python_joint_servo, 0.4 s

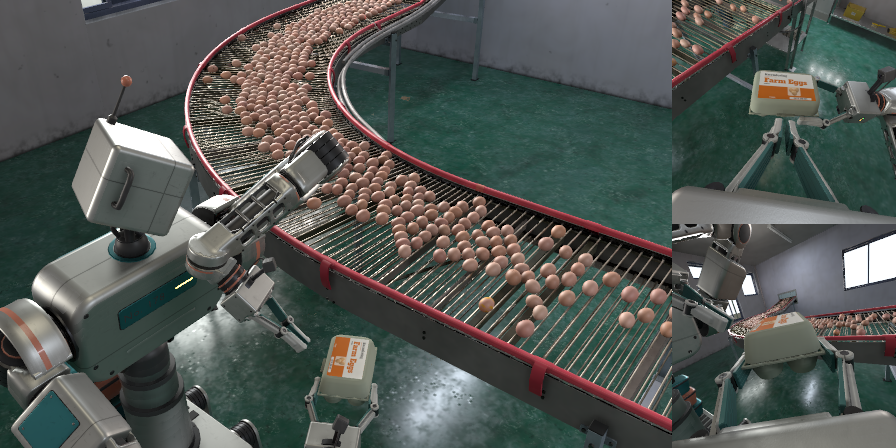R joints 73 0 -44 47 -85 107 -113, 581 121 1034, -50 87 0, 87 50 -1, 103. L joints 145 16 -99 129 -126 118 86, 463 115 1100, 66 27 -70, 35 -93 -3, 6. Torso joints 218. Camera 1212 -642 2061, -55 64 -53, 77 64 -2
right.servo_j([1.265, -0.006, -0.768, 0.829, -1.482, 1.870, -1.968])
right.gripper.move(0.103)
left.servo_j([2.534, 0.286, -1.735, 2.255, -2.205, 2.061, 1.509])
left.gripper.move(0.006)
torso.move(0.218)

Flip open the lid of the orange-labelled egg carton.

right.servo_j([1.265, -0.006, -0.768, 0.830, -1.482, 1.868, -1.966])
right.gripper.move(0.099)
left.servo_j([2.533, 0.160, -1.762, 2.170, -2.202, 2.148, 1.621])
left.gripper.move(0.008)
